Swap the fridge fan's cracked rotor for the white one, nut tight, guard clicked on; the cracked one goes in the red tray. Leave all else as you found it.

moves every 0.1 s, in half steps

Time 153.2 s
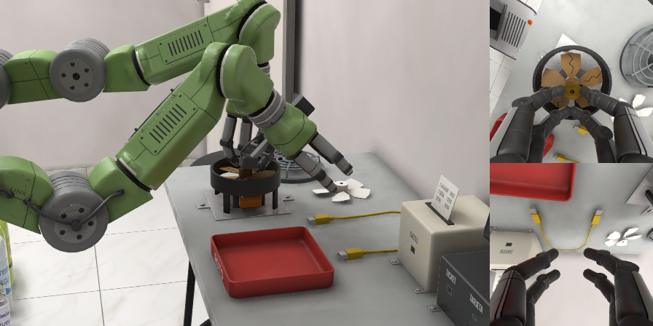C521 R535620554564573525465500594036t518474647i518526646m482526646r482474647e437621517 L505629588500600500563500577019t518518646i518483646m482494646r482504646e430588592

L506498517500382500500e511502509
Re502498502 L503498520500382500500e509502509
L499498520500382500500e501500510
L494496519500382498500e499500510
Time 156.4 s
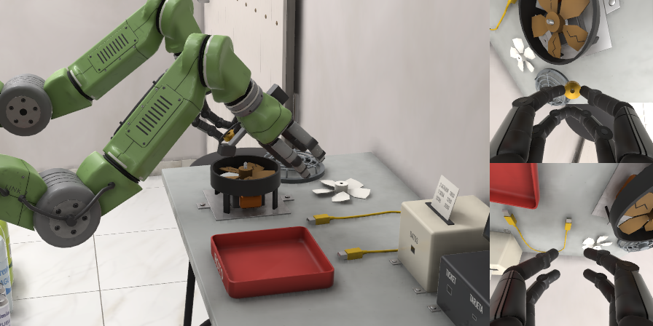C521 R523620569559574531453500588036t518474647i518526646m482526646r482474647e433621521 L493624620544589512411541521019t518519646i518484646m482494646r482504646e401607601

R435496577497480504500 L486512544524530481500
R435498577497480504500 L486512544526528481500
R435498577499480504500 L487512540524526483500t500485494
R437502573499480504500 L488508534520522485500
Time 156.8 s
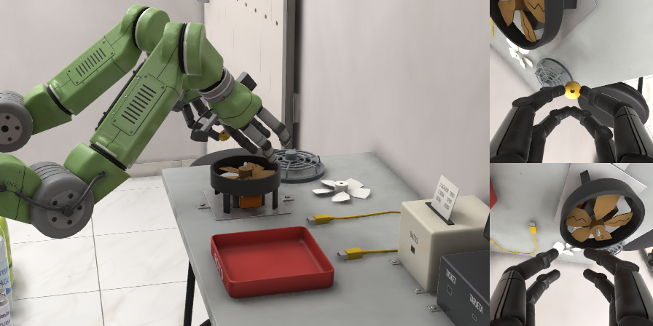C521 R509620586552577538441501581036t518474647i518526646m482526646r482474647e429621526 L491627630559579517424546546019t518519646i518484646m482494646r482504646e391615602

R453520555499484504500 L491506523515516488500
R468538534501490504500 L494504515509510493500
R484540516 L497500506505504495500
R494532503 L498500500
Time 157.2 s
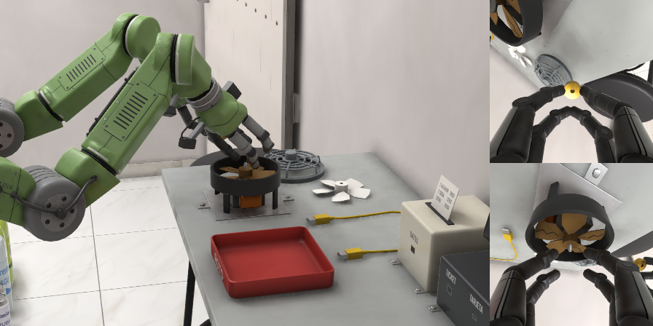C521 R503627593548578540436500577036t518474647i518526646m482526646r482474647e425623528 L491627633564575517430547554019t518518646i518484646m482494646r482504646e387618602

R499524496
R499516496
R498508498
hold
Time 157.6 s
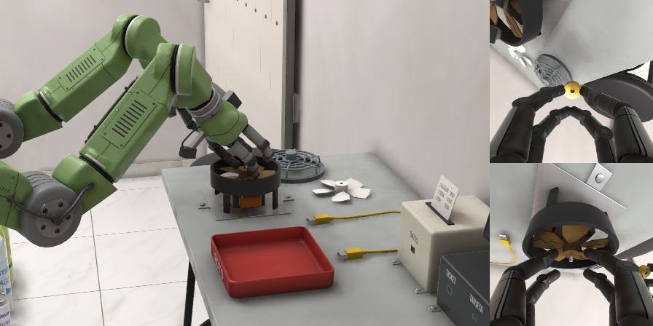C521 R503630593548578541436500577036t518474647i518526646m482526646r482474647e424624526 L491627633564575517430547554019t518518646i518484646m482494646r482504646e386618602

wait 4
R500500498
L499498496
hold
hold
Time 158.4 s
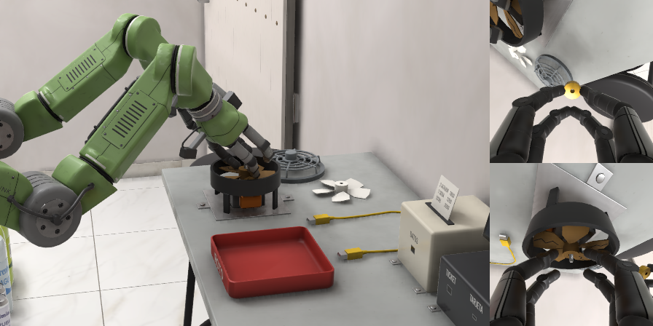C521 R503630593548578541436500577036t518474647i518526646m482526646r482474647e424624526 L491627633564575517430547554019t518518646i518484646m482494646r482504646e386618602

hold
Rt500506500i500495500m500495500r500506500
Rt500511500i500490500m500489500r500511500
Rt500512500i500489500m500488500r500512500
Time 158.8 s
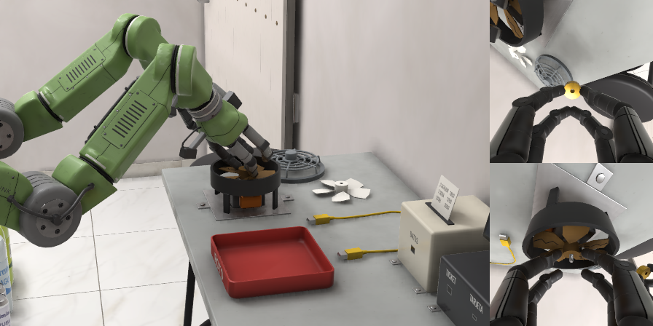C521 R503630593548578541436500577023t518481647i518521646m482520647r482480647e424624526 L491627633564575517430547554019t518518646i518484646m482494646r482504646e386618602

Rt500505500i500489500m500489500r500507500
Rt500500499i500501500m500495500r500506500
R498498498t500506498i500494498m500495498r500506498
Rt500516494i500482492m500485493r500517492
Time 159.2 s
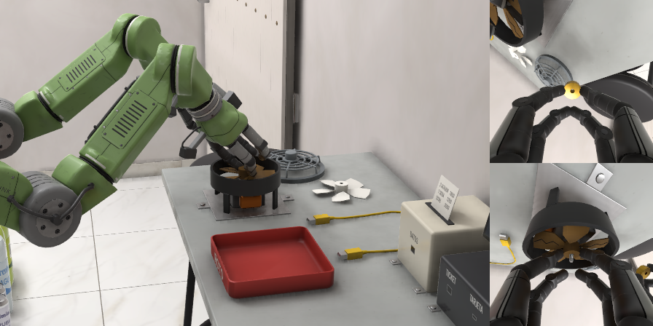C521 R503630593548578541436500577020t518483647i518519647m482512646r482488646e424624526 L491627633564575517430547554019t518518646i518484646m482494646r482504646e386618602

Rt500523490i500470486m500475486r500526485
R498492498t500524488i500467483m500475485r500525485
R498482498i500467483m500479488r500521488
R498474498
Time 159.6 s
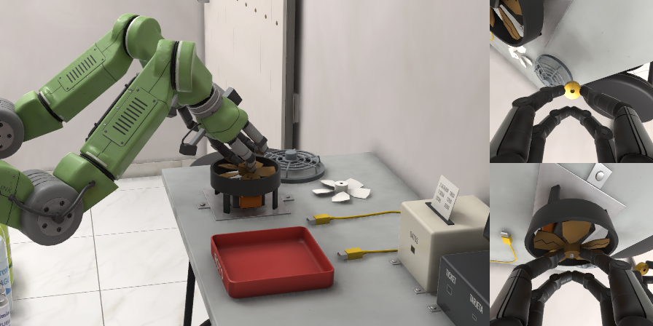C521 R503628593548578541436500577017t518485646i518518646m482506642r482495642e424624527 L491627633564575517430547554019t518518646i518484646m482494646r482504646e386618602

R498472498t500523489
R498464496
R499452494
R503454473500506500500
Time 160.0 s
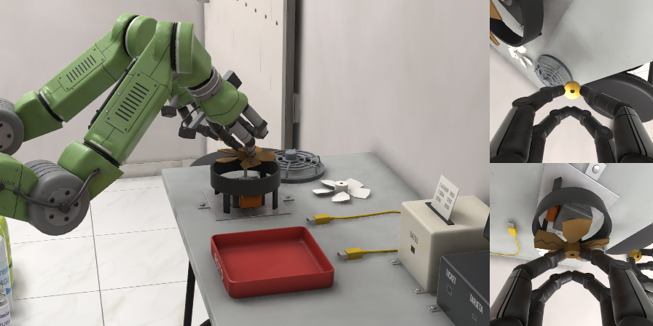C521 R504620592548578541436500577017t518485646i518518646m482506643r482495642e427621528 L491627633564575517430547554019t518518646i518484646m482494646r482504646e386618602

R506470439498514500500
R511490410498518500500 Li500521492
R513504397500520500500 L498498498
R512514394500522500500
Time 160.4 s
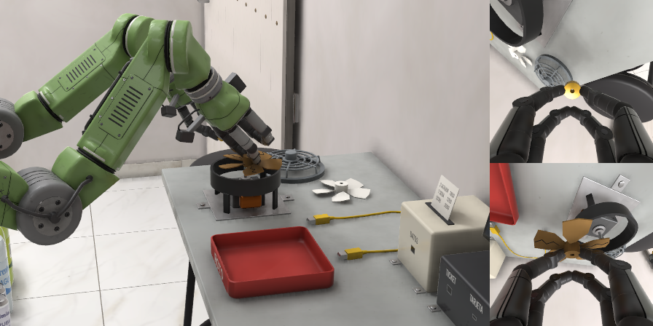C521 R506618572553578533447500585017t518485646i518518646m482506643r482495642e425621522 L491627633564575517430547554019t518518646i518484646m482494646r482504646e386618602

R513516396500522500500
R515516395500522500500
R515516395498524500500
R513516396498524500500e488518469 Le502498500
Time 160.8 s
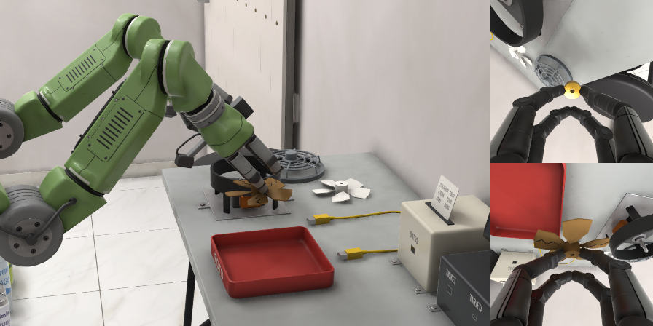C521 R510622549558578524462500593017t518485646i518518646m482506643r482495642e421625513 L491627633564575517430547554019t518518646i518484647m482494646r482504646e386618602

R513516396498522500500
R512518402498520500500
R509520416500518498500
R506526441500514498500
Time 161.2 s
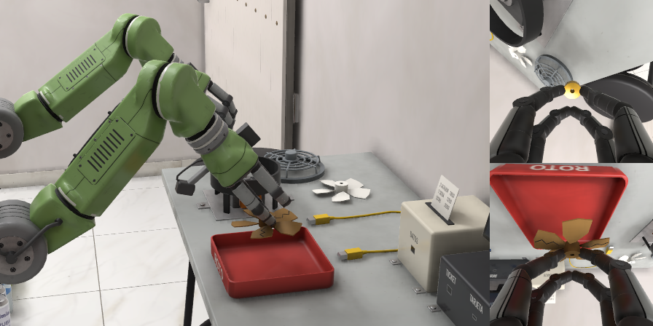C521 R512627529561578516475500597017t518485646i518518646m482506643r482495642e418628507 L491627633564575517430547554019t518518646i518484647m482494646r482504646e386618602

R502530471498508500500
R499524492
hold
R498500500
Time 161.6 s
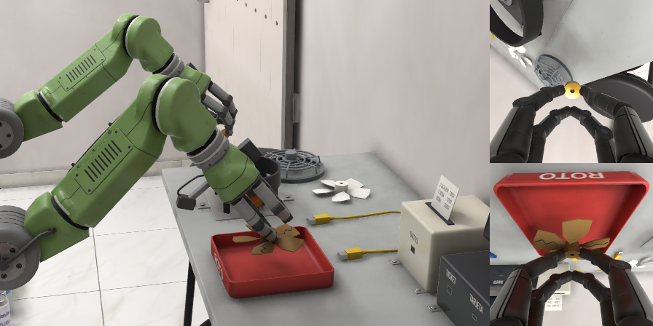C521 R513631527561578514478500597017t518485646i518518646m482506643r482495642e416630506 L491628633564575517430547554019t518518646i518484647m482494646r482504646e386618602

hold
hold
R498516500
R498532500
R498540498
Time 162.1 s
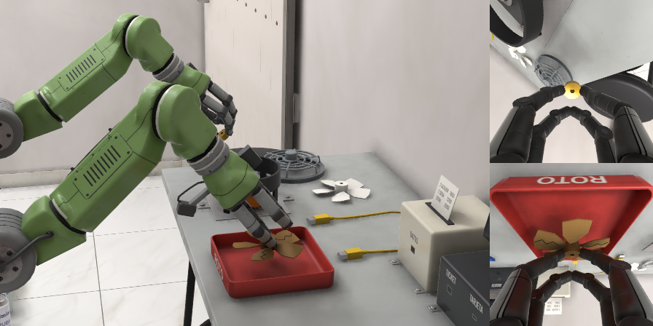C521 R513633527561578514477500597017t518485646i518518646m482506643r482495642e414631505 L491627633564575517430547554019t518518646i518484647m482494646r482504646e386618602

R498542498
R498534498
R498520498
R498508498
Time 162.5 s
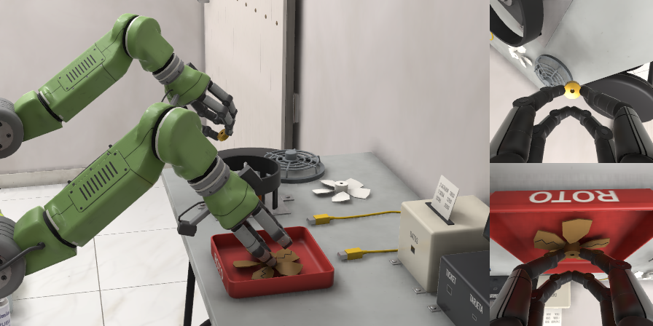C521 R513642527561578514478500597017t518485646i518518646m482506643r482495642e410633505 L491627633564575517430547554019t518518646i518484647m482494646r482504646e386618602

R498502500502500498500
hold
hold
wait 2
R498498500
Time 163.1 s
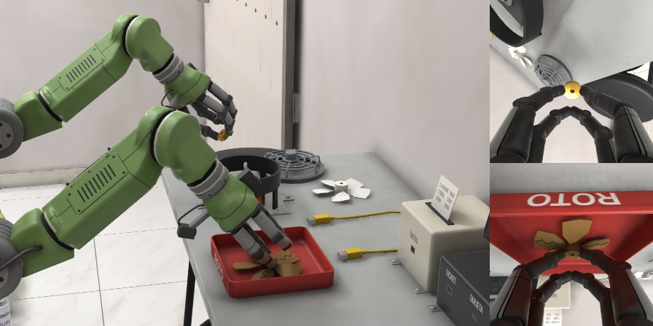C521 R513642527562577514478500597017t518485646i518518646m482506643r482495642e410634504 L491627633564575517430547554019t518518646i518484647m482494646r482504646e386618602

hold
hold
R498498500500502500500t500517493i500474488m500484492r500516492
Rt500506498i500490497m500494498r500506498
R498498500500502500500t500499500i500501500m500501500r500499500
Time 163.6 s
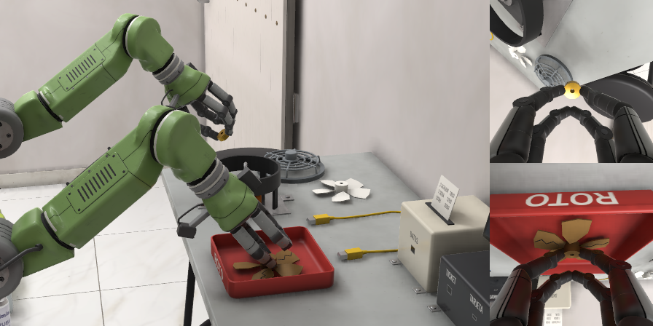C521 R513642527562578514479500598018t518484647i518518647m482506643r482495643e410634505 L491627633564575517430547554019t518518646i518484647m482494646r482504646e386618602

R498498500500504500500t500499500
Rt500499499i500502500m500501499r500498499
R498494500500502500500t500498500i500502500m500502500r500498500
R498480498500502500500t500495500i500505500m500508501r500492501
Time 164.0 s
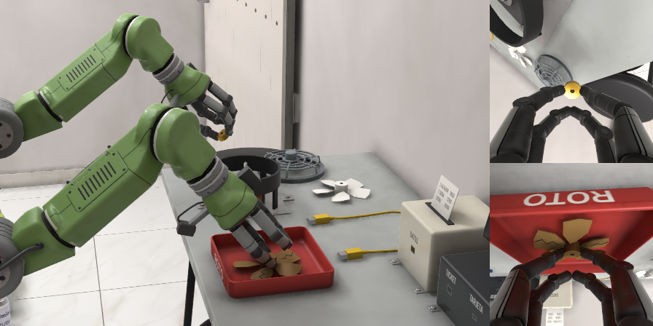C521 R513641527562578512481500598023t518482647i518521647m482509643r482492643e410634505 L491627633564575517430547554019t518518646i518484647m482494646r482504646e386618602

R501464504t500491500i500509500m500515503r500485503
R509454525500494500500i500507500m500515503r500484503
R521452550502486498500i500502500m500511502r500488502
R532466575501478496500t500499500m500506501r500493501
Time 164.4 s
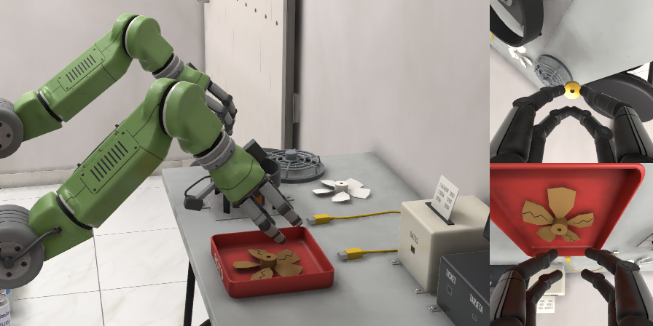C521 R515633533562577515476500597038t518474647i518528647m482523646r482478646e417630507 L491627633564575518430547554019t518518646i518484647m482494646r482504646e386618602

R538482592501474496500m500504501r500496501
R539488600501472496500
R539488600503472496500
R541490600503470496500
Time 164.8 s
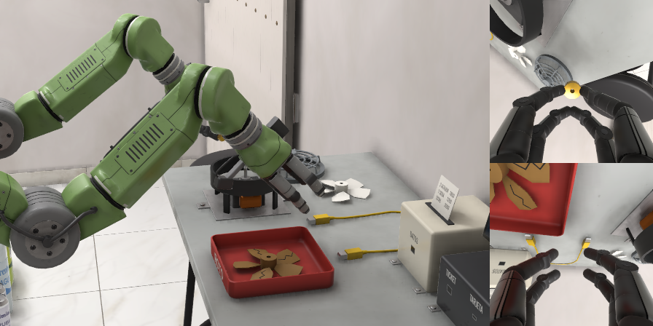C521 R525630557559575530455500589037t518474647i518526647m482526647r482474646e427626514 L491628633564575518430547554019t518518646i518484647m482494646r482504646e386618602

R541490600503470496500
R541488600503472496500
R541488600503472496500
R541488600503472496500
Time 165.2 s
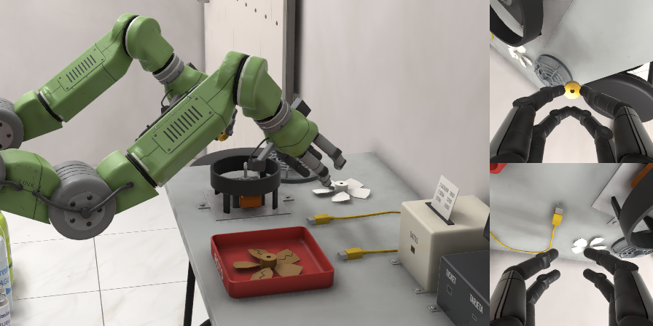C521 R535627579553573543437500578037t518474647i518526647m482526647r482474646e439619522 L491627633564575518430547554019t518518646i518484647m482494646r482504646e386618602

R539490598503472496500
R535496586505474495500
R530504573503478496500
R518514544501488496500
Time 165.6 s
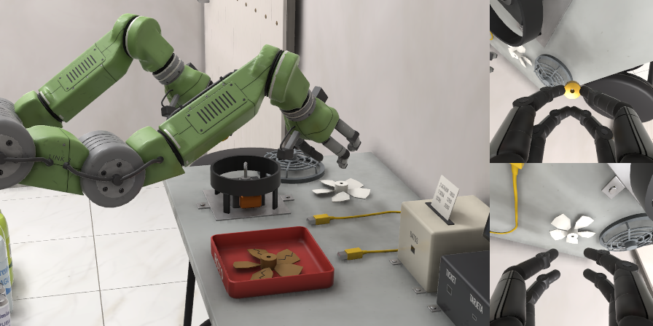C521 R542627596546572552425500566037t518474647i518526647m482526647r482474646e448610530 L491628633564575518430547554019t518518646i518484647m482494646r482504646e386618602

R506522517502496498500
R500518502
hold
hold
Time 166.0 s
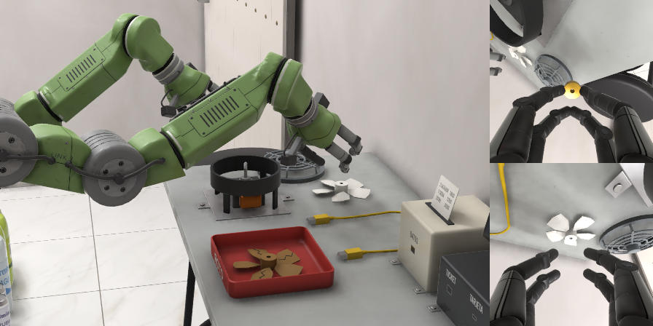C521 R543630599546571554424500565037t518474647i518526647m482526647r482474646e449609530 L491627633564575517430547554019t518518646i518484647m482494646r482504646e386618602

hold
R503510506
R510520513
R514532518500498498500
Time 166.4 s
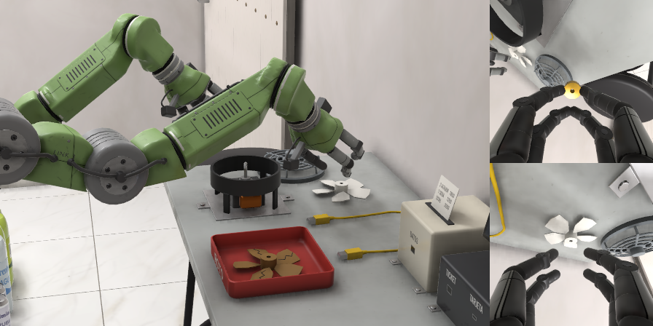C521 R545634601546571554424500565037t518474647i518526647m482526647r482474646e449609531 L491627633564575517430547554019t518518646i518484647m482494646r482504646e386618602

R517536520
R512536517
R510528513
R505520507
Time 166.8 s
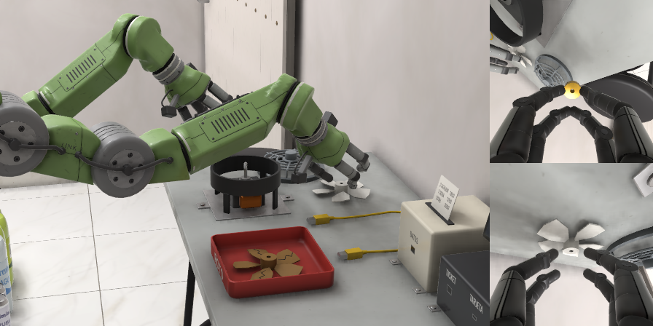C521 R548641604546571554423500564037t518474647i518526647m482526647r482474646e452607533 L491628633564575517430547554019t518518646i518484647m482494646r482504646e386618602

R502512504
R498506500
R498502498
hold
Ri500501500
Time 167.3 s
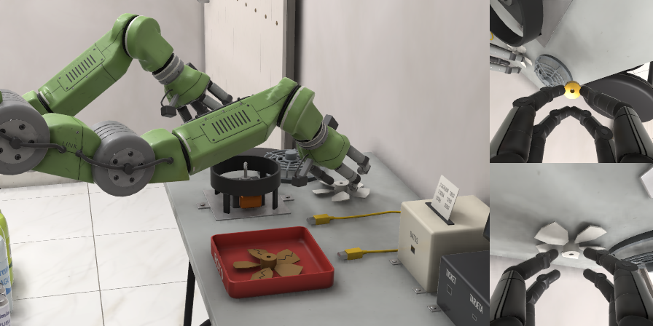C521 R548642605546570554423500564036t518474647i518526647m482526647r482474646e452607534 L491627633564575517430547554019t518518646i518484647m482494646r482504646e386618602

Rt500503500i500497500m500497500r500503500
Rt500508500i500492500m500491500r500508500
Rt500512500i500488500m500487500r500512500
Rt500511500i500488500m500488500r500512500
Rt500503499i500495498m500494498r500505498
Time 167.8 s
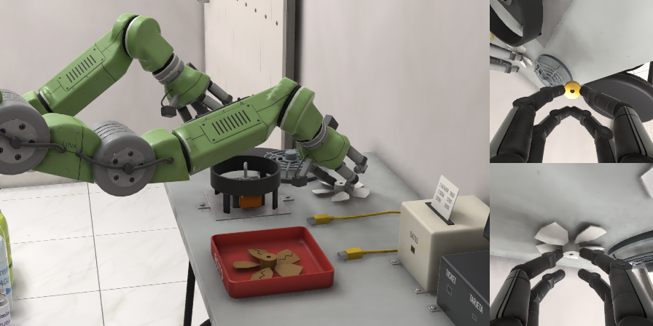C521 R548642605546571554424500564020t518482647i518519647m482516647r482484647e452607534 L491627633564575517430547554019t518518646i518484647m482494646r482504646e386618602

Rt500510495i500485493m500487493r500513494
Rt500518491i500473486m500478487r500522488
Rt500521489i500470484m500476486r500524486
R498496498t500523490i500469485m500480490r500520490
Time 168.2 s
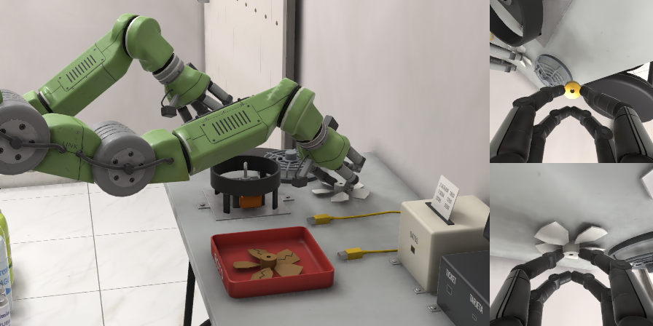C521 R548643605546571554423500564017t518484646i518517645m482505641r482494642e452607533 L491628633564575517430547554019t518518646i518484647m482494646r482504646e386618602

R498482498t500520491i500472487m500484492r500516492
R498462498t500514495i500480493m500492497r500508497
R490438497500502500500t500509497i500485495m500497499r500503499
R477424493
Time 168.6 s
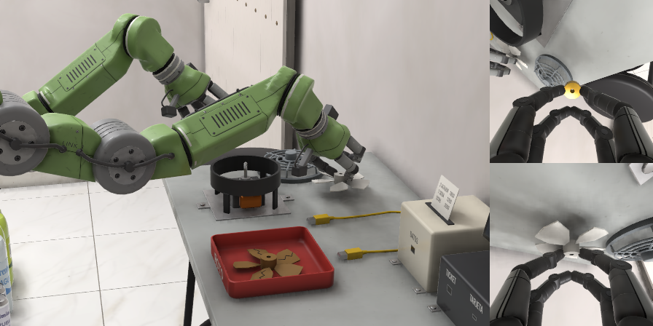C521 R547636604546571554424500565018t518484646i518518646m482505642r482494643e452606534 L491628633564575517430547554019t518518646i518484647m482494646r482504646e386618602

R448428485500506500500t500511496i500483494m500495498r500505498
R421442478500508500500t500514494i500480492m500492496r500509496
R404450474500510502500t500516493i500477490m500489494r500512494
R402454474500510502500t500518492i500474489m500486493r500514493
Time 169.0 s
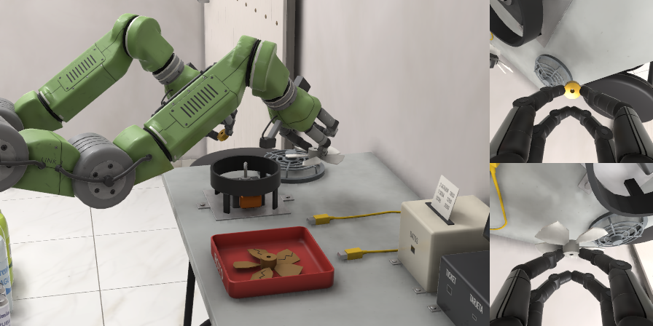C521 R532622600549571551428500569018t518484646i518518646m482505642r482494643e442612532 L491627633564575517430547554019t518518646i518484647m482494646r482504646e386618602

R402458474500510500500t500520491i500471486m500483491r500517491
R402460474500510502500t500522489i500469484m500481489r500519489
R402466474500510502500
R410478475498510502500
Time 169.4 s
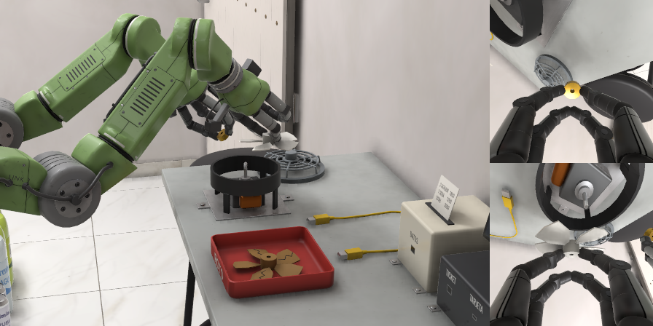C521 R511614595553570547433500575017t519484646i518517646m482505642r482494642e430618528 L491628633564575517430547554019t518518646i518484647m482494646r482504646e386618602

R439510484498506502500
R469538492
R490542497t500519492i500472487m500485492r500516492
R498528498t500512496i500481493m500493498r500507497
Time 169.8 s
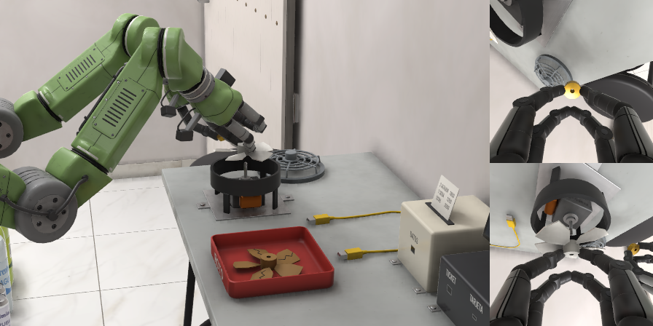C521 R503619592554571545436500576017t519484646i518517646m482505642r482494642e422623525 L491627633564575517430547554019t518518646i518484647m482494646r482504646e386618602

R498512498t500509497i500485495m500497499r500503499
hold
hold
Re507514505
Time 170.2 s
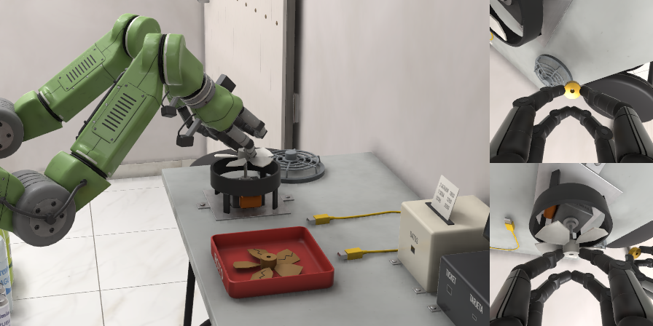C521 R503621592554571546435500576018t519483646i518518646m482506643r482493643e422623525 L491627633564575517430547554019t518518646i518484647m482494646r482504646e386618602

Re507514505
hold
hold
R500502500
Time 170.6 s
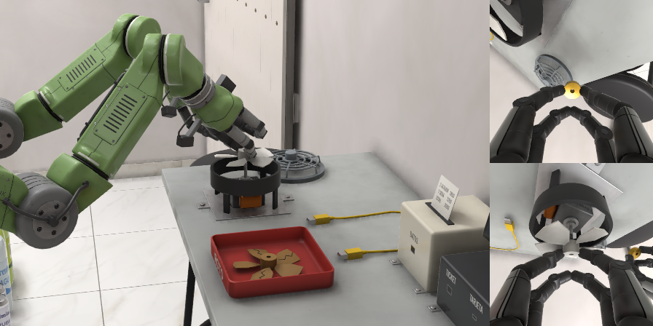C521 R503621592554571546435500576018t519483646i518518646m482506643r482493643e423625525 L491628633564575517430547554019t518518646i518484647m482494646r482504646e386618602

R500506502
R500508500
R500510500
R500510498
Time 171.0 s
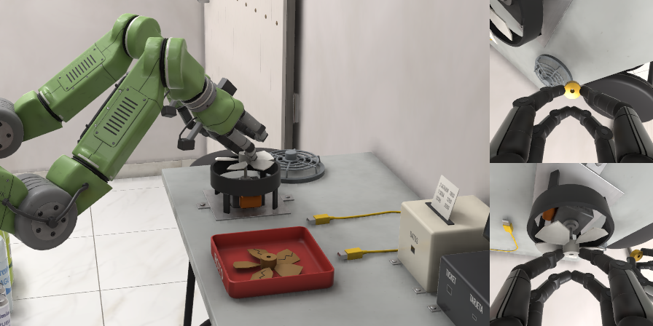C521 R503623593554571546435500576018t519483646i518518646m482506643r482493643e422625525 L491627633564575517430547554019t518518646i518484647m482494646r482504646e386618602

R498510498
R498510498
R498510498 Li500522490
R498510498
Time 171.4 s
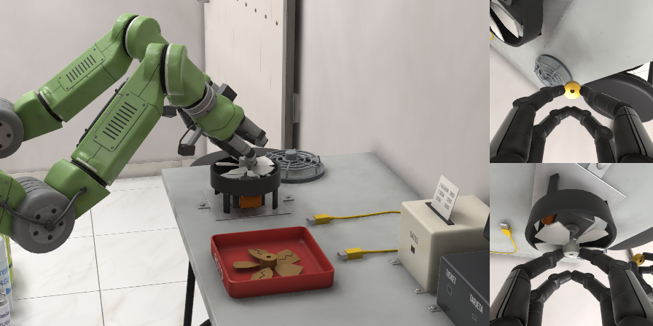C521 R503625593554571545435500576018t519483646i518518646m482506643r482493643e421626524 L491627633564575517430547554019t518518646i518484647m482494646r482504646e386618602

R498510498
R498510498
R498510498
R498508498
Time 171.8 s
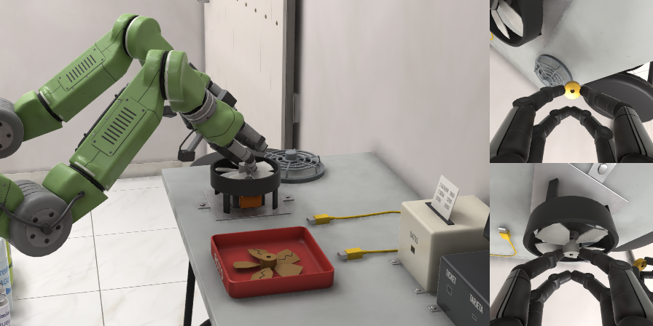C521 R503628593554571545435500576018t519483646i518518646m482506643r482493643e420627524 L491628633564575517430547554019t518519646i518484646m482494646r482504646e386618602

R498508498
R500510498
R500508498
R498504500
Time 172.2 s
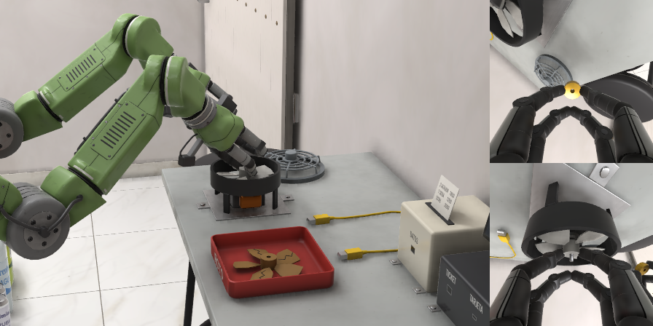C521 R503630593554571546435500576018t519483646i518518646m482506643r482493643e420628523 L491627633564575517430547554019t518519646i518484646m482494646r482504646e386618602

Rt500512495i501483493m500495497r500506497
Rt500514495i501480492m500491496r500509496
Rt500516493i501477490m500489494r500512494
Rt500513494i500481492m500490495r500510495
R498502498500502500500t500504499i500494498m500497499r500503499
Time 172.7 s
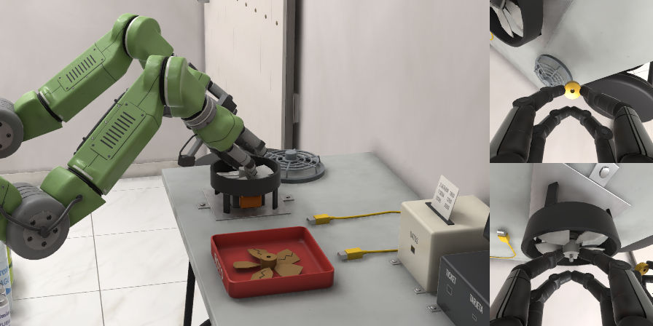C521 R503630593554571545436500577018t519484646i518517646m482505642r482494643e420628523 L491627633564575517430547554019t518519646i518484646m482494646r482504646e386618602

R498502498500504500500t500499500i500501500m500501500r500499500
Rt500498500i500502500m500502500r500498500
R500502500500502500500t500498500i500502500m500502500r500498500
R500502498500504500500t500498500i500503500m500503500r500497500
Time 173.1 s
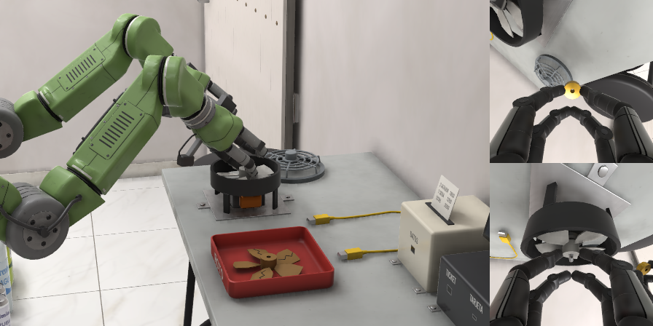C521 R503630593555571544437500578022t518481646i518519646m482507643r482492643e420628523 L491627633564575517430547554019t518519646i518484646m482494646r482504646e386618602

R498498498t500494500i500506500m500508501r500492501
R498484498500502500500t500490500i500511501m500515503r500486503
R502468498t500492500i500511501m500515503r500486503
R510454485500504500500t500497500i500504500m500512502r500489502 L499496490496496502500
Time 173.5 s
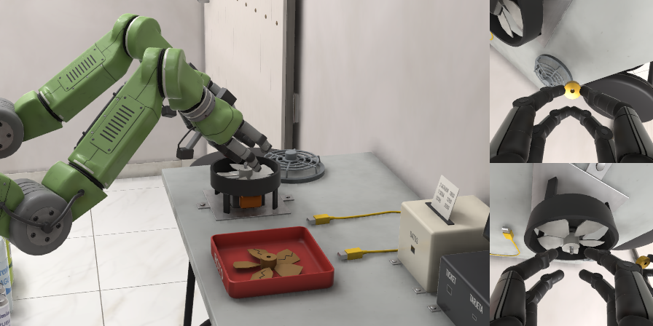C521 R504626592556571543439500579041t518472647i518529647m482521645r482479646e420627524 L491628633563575517430547553019t518519646i518484646m482494646r482504646e386618602

R524448467500508500500t500501500i500499500m500507501 L502494482491492507500
R541466446500512500500 L507492473487486512500
R557488428498516502500m500502501r500498500 L508490467482480514500
R564498421498518502500 L511486458478474515500
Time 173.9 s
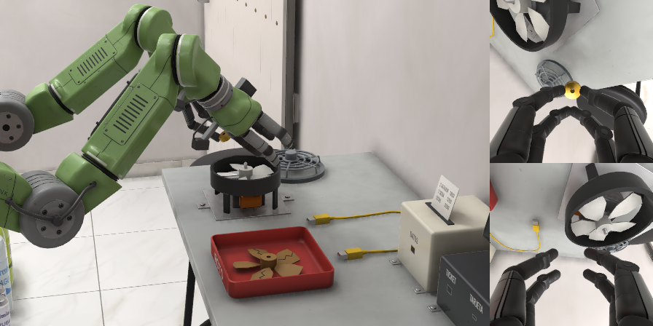C521 R514620580559572537447500585037t518473647i518527647m482526646r482474646e426623523 L492626627554583515420546538019t518519646i518484646m482494646r482504646e392614602

R564500419500518500500 L510486454476472517500
R562502419500518500500 L510486454476470519500
R561498424498518500500 L510486454479470521500
R554498433498516500500 L510486454479470521500
